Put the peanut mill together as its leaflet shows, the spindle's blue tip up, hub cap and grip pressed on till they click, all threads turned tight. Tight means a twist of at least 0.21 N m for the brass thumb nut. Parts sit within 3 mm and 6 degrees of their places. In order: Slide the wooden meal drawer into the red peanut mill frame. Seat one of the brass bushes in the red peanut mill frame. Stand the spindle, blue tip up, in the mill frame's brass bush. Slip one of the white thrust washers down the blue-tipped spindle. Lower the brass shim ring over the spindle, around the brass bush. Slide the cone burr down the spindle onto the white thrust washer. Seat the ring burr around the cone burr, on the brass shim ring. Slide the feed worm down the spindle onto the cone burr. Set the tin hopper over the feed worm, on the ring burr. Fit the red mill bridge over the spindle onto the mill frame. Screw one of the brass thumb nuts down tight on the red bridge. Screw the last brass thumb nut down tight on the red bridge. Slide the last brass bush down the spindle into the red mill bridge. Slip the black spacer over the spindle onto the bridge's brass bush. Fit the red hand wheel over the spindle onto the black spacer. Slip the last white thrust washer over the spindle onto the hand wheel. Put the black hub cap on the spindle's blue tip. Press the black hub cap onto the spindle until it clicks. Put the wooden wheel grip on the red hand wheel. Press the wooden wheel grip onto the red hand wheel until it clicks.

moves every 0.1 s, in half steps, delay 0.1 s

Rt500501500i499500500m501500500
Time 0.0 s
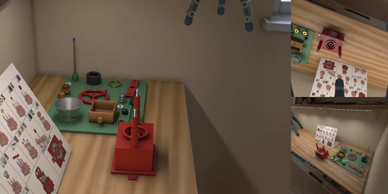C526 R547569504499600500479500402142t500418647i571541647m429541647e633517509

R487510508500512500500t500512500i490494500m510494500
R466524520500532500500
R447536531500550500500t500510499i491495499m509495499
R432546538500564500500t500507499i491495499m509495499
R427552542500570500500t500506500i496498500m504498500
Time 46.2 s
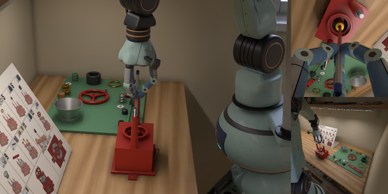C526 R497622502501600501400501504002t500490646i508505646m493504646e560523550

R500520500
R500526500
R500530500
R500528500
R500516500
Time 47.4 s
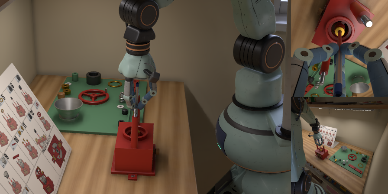C526 R498629502500600501400500504004t500489647i509505647m492504647e557525548

Rt500441501i556533501m449530503
Rt500458496i541524497m455526495
Rt500476494i528516493m474515493
Rt500487496m486508495
Rt500492497
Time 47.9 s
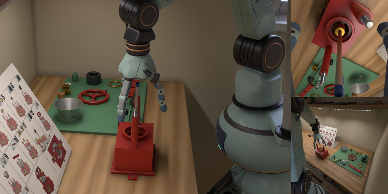C526 R498630502500600501400500504133t500425649i564537650m435538649e557525548

Rt500495498i503502498
R500494500t500505500i496498499m504497499
R500470500t500514500i490494499m510494499
R499442502
R494418508500504500500t500509499i491495499m509495499
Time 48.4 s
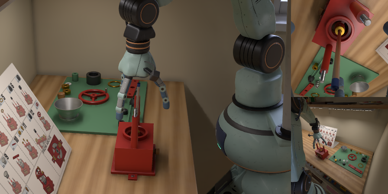C526 R497627502500600501400500504134t500424647i565538647m435537647e558524549

R488408521501506498500t500506500i490494500m510494500
R475422546501508498500t500505500i489494500m511494500
R461442570500508500500t500505500i489494500m511494500
R452470583500508500500t500506500i489494500m511494500
R447492590502508501500t500507500i489494500m511494500
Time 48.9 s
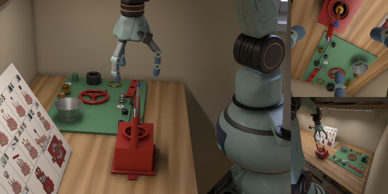C526 R491605514500600500400500510099t500438647i548528646m452528646e564521556

R449510591502508501500t500509500i489494497m511494497
R449518591502508501500t500509500i490494493m510494493
R449524591502510501500t500509500i488493487m511493487
R450528589502510501500t500509500i490494489m510494489
R451532588502508501500t500512494i491495493m509495493
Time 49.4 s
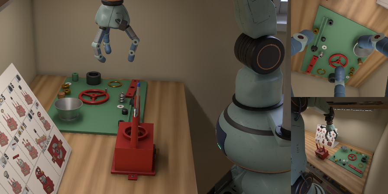C526 R478608537500600500401500517067t500450647i532519639m468518639e559523558

R451536588500508500500t500512490i497498498m503498498
R452538586500508500500t500512488i497498500m503498500
R452540583502508501500t500511491
R453542585502508501500t500508498i496497498m504498498
R453542585502508501500t500508499i486492491m514492491
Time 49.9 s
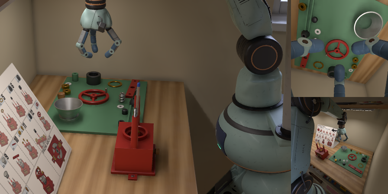C526 R463619563501600500403501525040t500470634i523513633m476513633e544530564

R453542582500508503500t500497501i501500500m500501500
R452546583500508503500t500498498i504503502m496502502
R453546585502508501500t500500498
R455546583502508501500
R456548581502508501500m499501501
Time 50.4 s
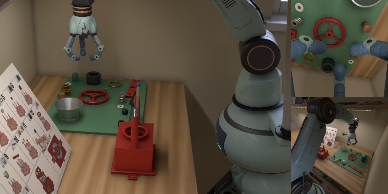C526 R450631587500600500406500533037t500472633i522513632m477513632e529541573

R455550583502510501500
R453550582500510500500
R455548578499508502500
R455550578500508503500
R460546572502506501500
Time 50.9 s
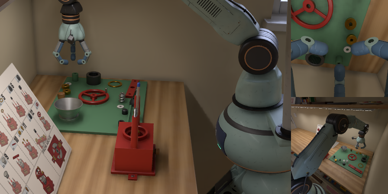C526 R439643607501600499408501540037t500473632i523514632m477514633e518556583

R468538556502506501500
R478526536
R489512519
hold
R500500500
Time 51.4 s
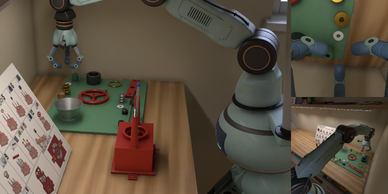C526 R432652620500600500410500544037t500473632i523514632m477514633e511571590

hold
R500504500
R502524501
R502550504
R504568505
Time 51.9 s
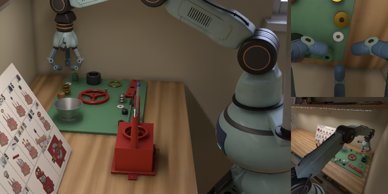C526 R432658621500600500410500544037t500473632i523514632m477514633e511573591

R502570504
R502558501
R500538500
R501518498
hold
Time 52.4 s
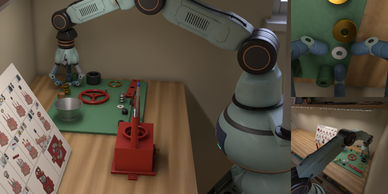C526 R432671621500600500410500544037t500473632i523514632m477514633e509578592

hold
hold
Rt500505501i496498501m504497500
hold
Rt500504500i496497500m504497500
Rt500503500i495497500m505498500
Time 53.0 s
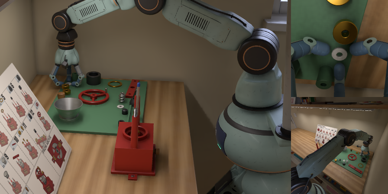C526 R433671621500600500410500544031t500477633i521512633m479512633e509578592

Rt500503500i495497500m505498500
Rt500503500i496497500m505498500
Rt500504500i495497500m504497500
Rt500504500i495497500m504497500
Rt500504500i495497500m504497500
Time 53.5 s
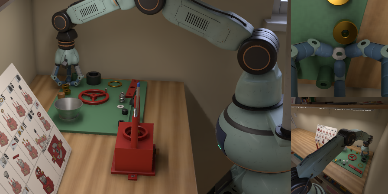C526 R433671621500600500410500544018t500482633i514508633m486509633e509578592

Rt500501498i497498497m503498497
Rt500503496i495497495m505497495
hold
hold
Rt500503498
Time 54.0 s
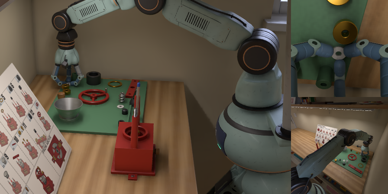C526 R433671621500600500410500544018t500482632i514507633m486508633e509578592

hold
hold
R502484497
R506466487
R520448465500496500500
R534438441500492500500
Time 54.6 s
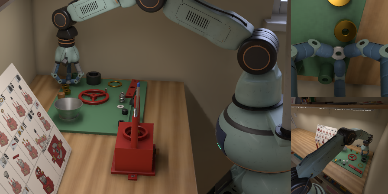C526 R433667620500600500410500544018t500482632i514507633m486508633e510574591

R543438425500492500500
R545444417498492499500
R545448417500490497500
R547450415500490497500i494499496m504496497
R546454413498492499500
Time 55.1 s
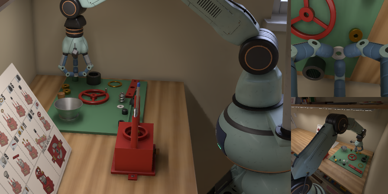C526 R445650598500600501406499535018t500482632i514507633m486508633e523548577

R547456411498492499500
R549456412498492499500
R549456412498492499500
R546460413500492497500
R546460413501492498500
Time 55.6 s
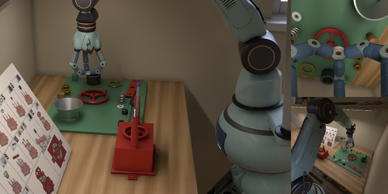C526 R459638573499600500404499528018t500481633i513508632m486508633e537534566

R546460413500490500500
R549460412498490499500
R550460411498492499500
R548462409498492499500i496497497
R547462411500492497500
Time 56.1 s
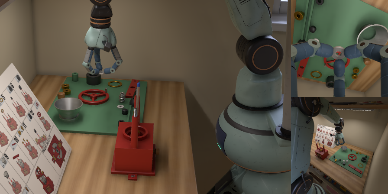C526 R472627549499600501402499520018t500481633i513508632m486508633e551526559

R547462411500492497500
R547464411498492499500
R547464411498490499500
R548462409498490499500
R548464409498492499500
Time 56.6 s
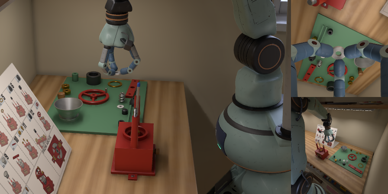C526 R484618527500600501401500512018t500481633i513508632m486508633e559523556

R547466415498492499500
R543468420498492499500
R533476435498494499500i496496498m505498497
R522484457498496499500
R510492478
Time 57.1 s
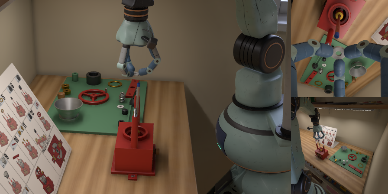C526 R497609504500600500400500505018t500481633i514508633m486508632e564521553

R503498492
hold
hold
R502516504497500505500
R504530505493500507500
